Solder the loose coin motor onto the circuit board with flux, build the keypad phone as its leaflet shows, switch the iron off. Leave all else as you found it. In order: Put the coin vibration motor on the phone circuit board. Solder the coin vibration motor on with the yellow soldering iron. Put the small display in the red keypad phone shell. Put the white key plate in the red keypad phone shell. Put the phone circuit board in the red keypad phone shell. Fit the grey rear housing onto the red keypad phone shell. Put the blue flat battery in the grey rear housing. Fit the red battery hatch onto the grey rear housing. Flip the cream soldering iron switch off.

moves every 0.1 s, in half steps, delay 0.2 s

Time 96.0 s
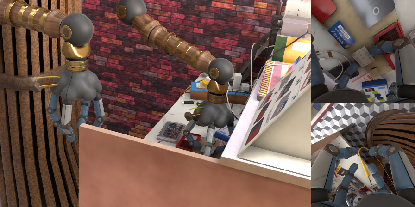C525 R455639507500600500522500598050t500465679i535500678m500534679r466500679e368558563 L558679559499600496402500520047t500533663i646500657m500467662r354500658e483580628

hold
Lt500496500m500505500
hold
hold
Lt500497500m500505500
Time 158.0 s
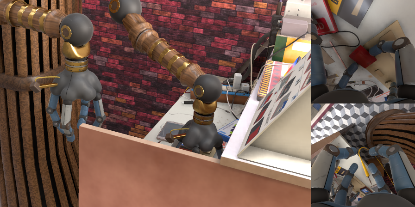C525 R454639507500600500522500598050t500465679i535500678m500534679r466500679e368558563 L543679523499600499404500528048t500534663i640500663m500466663r355500658e479572597

Lm500504500
hold
Lt500498499m500502499
Lt500496498i503500497m500504497r505500504
Lt500496498i499500501r508500506
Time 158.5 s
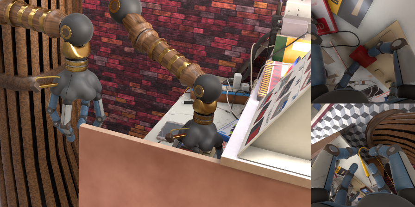C525 R454639507500600500522500598050t500465679i535500678m500534679r466500679e368558563 L543679523499600499404500528038t500530663i640500663m500472663r355500658e479572597

Lt500496498i496500503r508500506
Li496500503m500505498r508500506
Li496500503r508500506
Li495500504m500505498r508500506
hold
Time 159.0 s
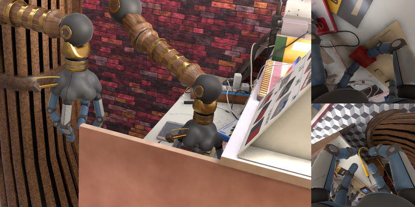C525 R454639507500600500522500598050t500465679i535500678m500534679r466500679e368558563 L543679523499600499404500528037t500528663i636500666m500472663r361500663e479572597

Li497500502m500505497r508500505
L501494502
L501486502r508499505
L499482503r507499504
L499482503r506500504
